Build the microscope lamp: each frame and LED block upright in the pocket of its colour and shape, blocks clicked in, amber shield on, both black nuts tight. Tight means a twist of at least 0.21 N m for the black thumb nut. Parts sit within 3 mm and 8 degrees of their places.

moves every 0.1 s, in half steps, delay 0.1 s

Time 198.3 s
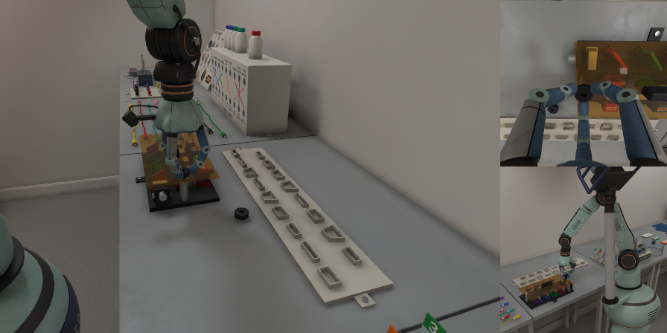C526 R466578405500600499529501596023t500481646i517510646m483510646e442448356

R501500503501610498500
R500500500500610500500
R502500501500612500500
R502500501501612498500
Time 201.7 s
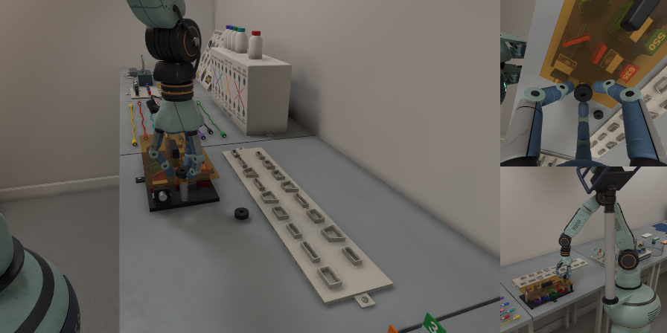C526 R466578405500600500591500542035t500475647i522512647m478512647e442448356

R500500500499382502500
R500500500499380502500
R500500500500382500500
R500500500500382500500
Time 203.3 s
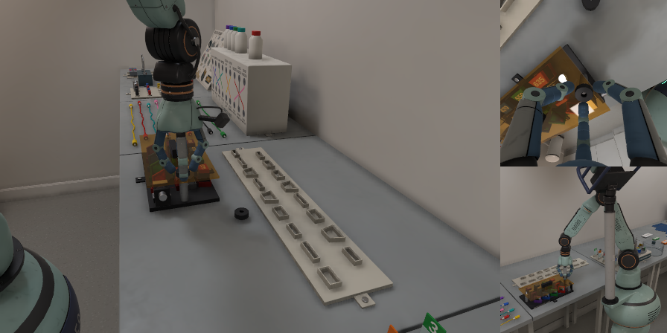C526 R466578405500600500427500432035t500475647i522512647m478512647e442448356

hold
hold
R500500500500502500500t500505500i495498500m504498500
R500500500500504500500
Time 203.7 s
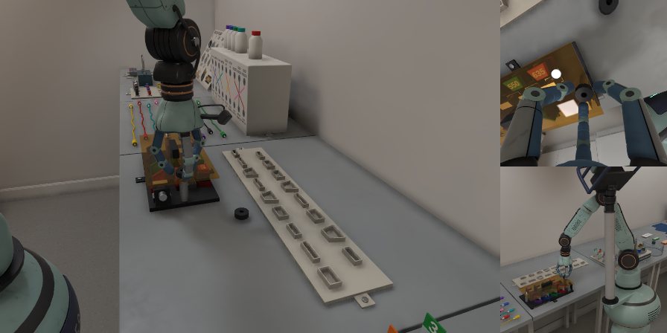C526 R466578405500600500442500418035t500475647i522512647m478512647e442448356

R500500500500510500500t500505500i495497500m504498500
R500500500500522500500t500505500i499499500m505498500
R500500500500556500500t500502499i497499499m502499499
R500502500500592500500t500507497i490495496m508495496
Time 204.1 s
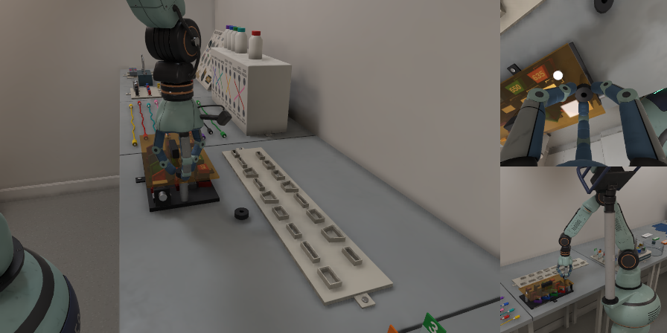C526 R466578405500600500435500424027t500479647i519510647m481511647e442448356

R500502500500608500500t500510495i484493492m512491493
R500500500500610500500t500512495i483492492m513491493
R500500500500610500500t500513494i482492491m514490492
R500500500501610498500t500514493i481491490m516489491
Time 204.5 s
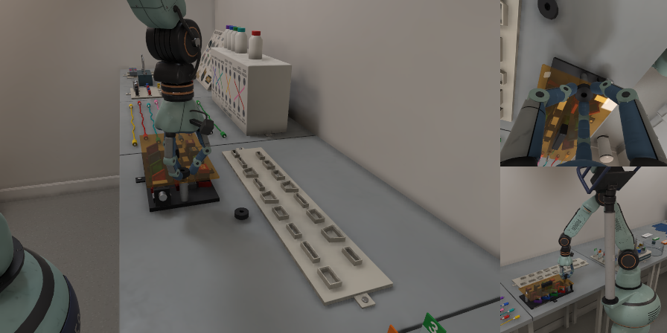C526 R466578405500600500401500488024t500481647i518510647m483510646e442448356

R500500500501612498500
R499500502500612500500
R499500502500610500500
R499498502500610500500
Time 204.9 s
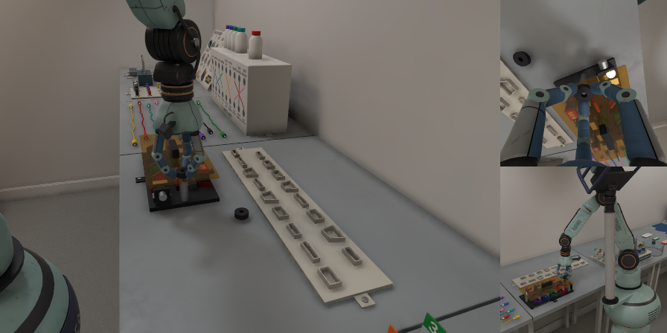C526 R466578405500600500424500565024t500481646i518510646m483510646e442448356

R499498502500608500500
R500500500500610500500
R500500500500612500500
R499500502500612500500
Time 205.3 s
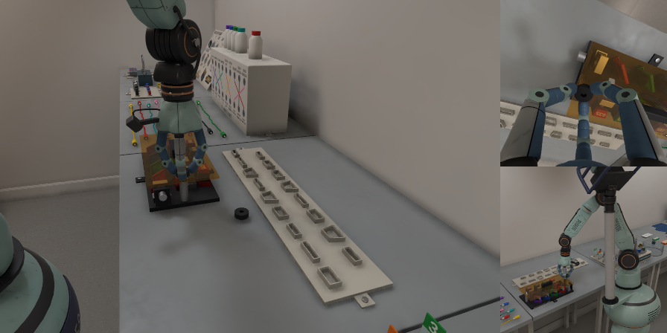C526 R466578405500600500496500600024t500480646i518509646m483510646e442448356

R499500502501610498500
R500498500501610498500
R500498500500610500500
R502500501500610500500
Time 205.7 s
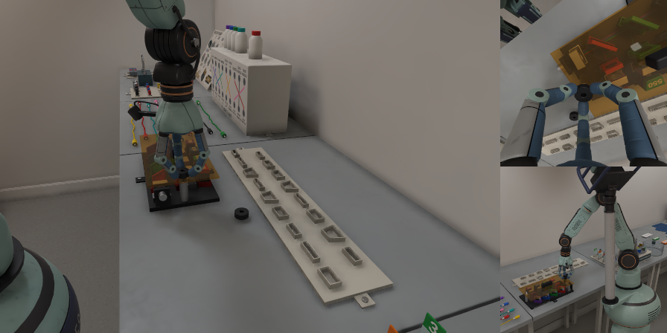C526 R466578405500600500572500570024t500480646i517509646m483510646e442448356

R502500501500610500500
R500498500500610500500
R500500500500612500500
R500500500501612498500
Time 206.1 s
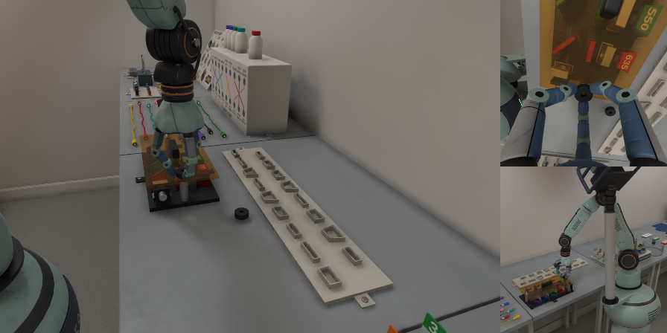C526 R466578405500600500600500495024t500480646i517509646m483510646e442448356

R500498500501610498500
R500500500500608500500
R502500501500610500500
R500498500500610500500
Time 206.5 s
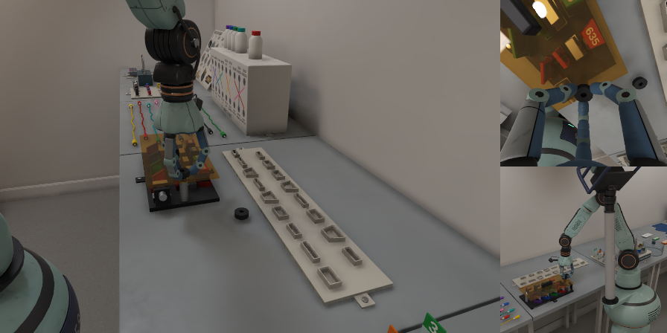C526 R466578405500600500563500422023t500481646i517510646m483510646e442448356

R500500500500610500500
R500500500498602499500
R500498500498564499500
R500500500500524500500
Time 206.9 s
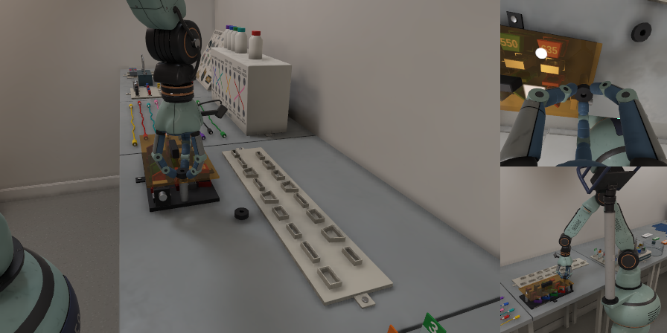C526 R466578405500600500488500401023t500481646i517510646m483510646e442448356

Rt500512495i484493492m513491493
Rt500509496i487495494m511492494
Rt500507497i490496496m508494496
Rt500503499i497498499m503498499
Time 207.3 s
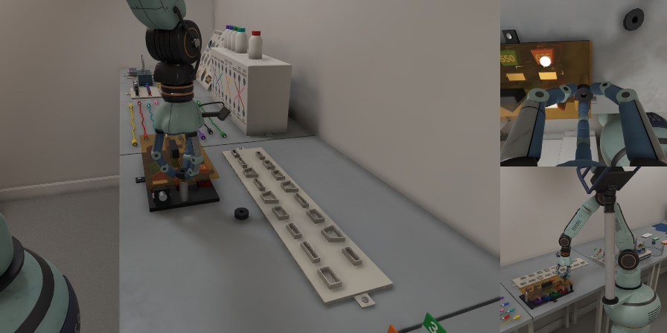C526 R466578405500600500477500403024t500481646i517510646m482510646e442448356

R500498500500496500500t500499500i501500500m500501500
R500500500500488500500t500497500i503501500m498502500
R500500500500474500500t500496500i503502500m497502500
R500500500500438500500
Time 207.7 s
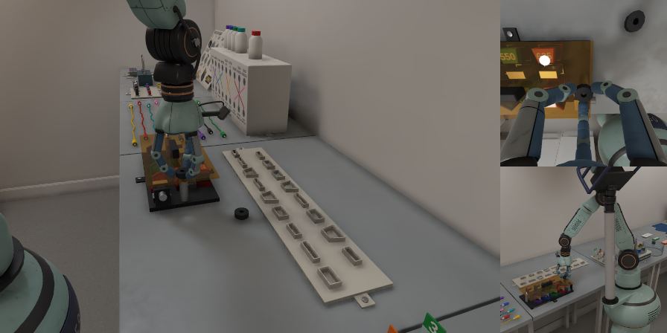C526 R466578405500600500481500402028t500479647i519511647m481511647e442448356

R500500500500402500500
R500500500500384500500i501501500
R500500500500382500500t500499500
R500500500499380502500
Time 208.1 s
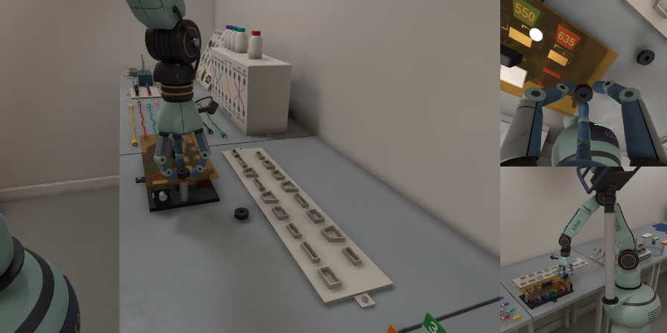C526 R466578405500600500544500410033t500476647i521512647m479512647e442448356

R500500500499382502500
R500500500500382500500
R500500500502382501500
R500500500499382502500
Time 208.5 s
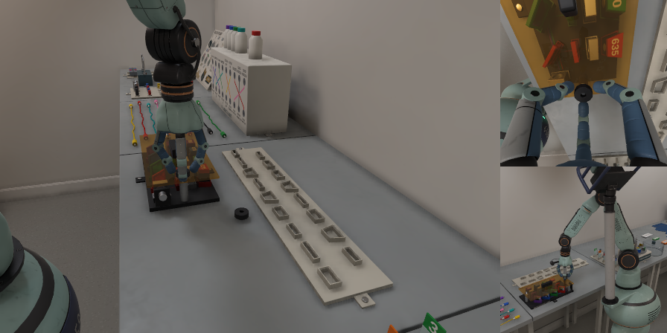C526 R466578405500600500594500467034t500475647i522513647m479512647e442448356

R500500500499382502500
R500500500500382500500
R500500500500382500500
R500500500500382500500
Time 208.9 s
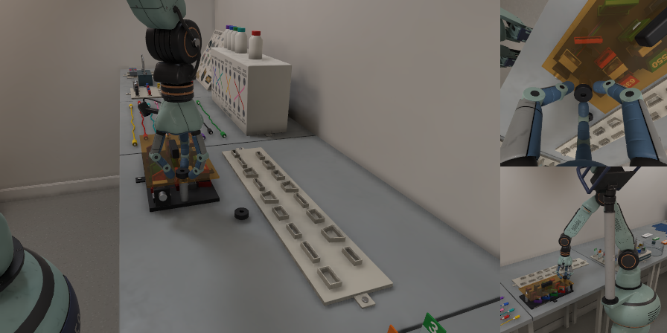C526 R466578405500600500579500562034t500475647i522513647m479512647e442448356

R500500500499382502500
R500500500499382502500
R500500500500380500500
R500500500500382500500
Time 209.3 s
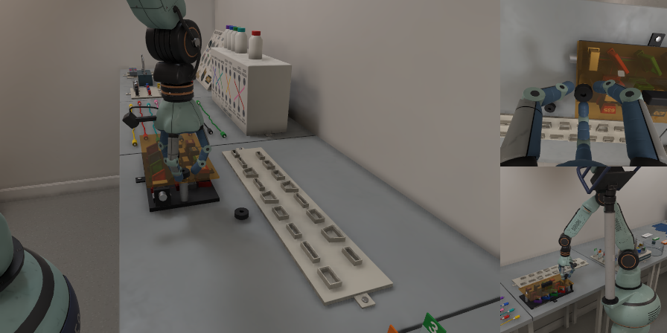C526 R466578405500600499501501600034t500475647i522513647m479512647e442448356

R500500500500382500500
R500500500500382500500
R500500500500380500500
R500500500499382502500
